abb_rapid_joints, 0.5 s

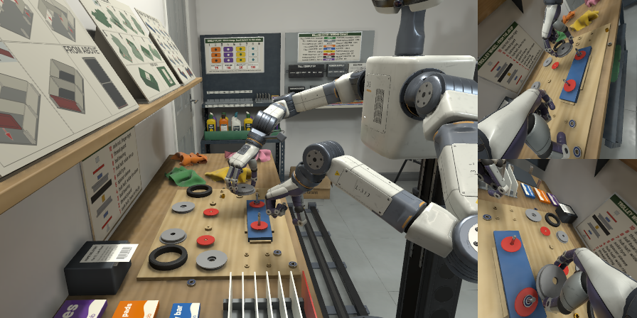R joints 66 43 -83 114 47 -59 41, 513 -73 107, 1 0 -100, 81 59 0, 64, tips 15 7 125, 24 86 126, 6 87 125, -10 42 56, -22 41 51. L joints 11 49 -22 132 49 -75 3, 419 187 107, 3 4 -100, -73 69 1, 30, tips 16 -15 107, 16 -78 108, 6 -44 74, -10 -40 66, -22 -40 59. Torso joints 758. Base. Camera 550 966 522, -2 -96 -29, -100 3 -2
T_ROB_R: MoveAbsJ [66.2,42.9,-82.7,114.3,46.8,-59.0,41.4], vmax, fine, tool0;
T_ROB_R: g_MoveTo 64.4;
T_ROB_R: Set_thumb [15.0,7.4,124.5];
T_ROB_R: Set_index [23.8,86.4,125.6];
T_ROB_R: Set_middle [6.3,87.2,125.5];
T_ROB_R: Set_ring [-10.4,42.1,56.2];
T_ROB_R: Set_little [-21.7,40.8,51.3];
T_ROB_L: MoveAbsJ [11.4,48.7,-22.2,132.5,49.3,-75.1,3.3], vmax, fine, tool0;
T_ROB_L: g_MoveTo 30.5;
T_ROB_L: Set_thumb [16.3,-15.5,107.1];
T_ROB_L: Set_index [16.1,-78.0,107.8];
T_ROB_L: Set_middle [6.4,-43.8,74.2];
T_ROB_L: Set_ring [-9.8,-40.4,65.9];
T_ROB_L: Set_little [-21.6,-39.6,59.1];
Set_torso [758.3];
Set_base [0.0,0.0,0.0];

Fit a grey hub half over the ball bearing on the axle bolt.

T_ROB_R: MoveAbsJ [63.4,47.3,-82.9,122.7,42.9,-61.2,46.1], vmax, fine, tool0;
T_ROB_R: g_MoveTo 50.0;
T_ROB_R: Set_thumb [15.2,19.4,124.2];
T_ROB_R: Set_index [22.8,81.1,125.6];
T_ROB_R: Set_middle [6.4,79.6,125.1];
T_ROB_R: Set_ring [-10.6,42.3,56.0];
T_ROB_R: Set_little [-21.3,40.8,51.2];
T_ROB_L: MoveAbsJ [-3.4,55.2,-13.2,127.6,54.0,-62.2,-2.4], vmax, fine, tool0;
T_ROB_L: g_MoveTo 30.4;
T_ROB_L: Set_thumb [16.2,-15.4,107.1];
T_ROB_L: Set_index [16.1,-78.1,107.8];
T_ROB_L: Set_middle [6.5,-43.9,74.3];
T_ROB_L: Set_ring [-9.9,-40.3,65.4];
T_ROB_L: Set_little [-21.3,-39.5,58.5];
Set_base [0.0,-0.1,0.0];
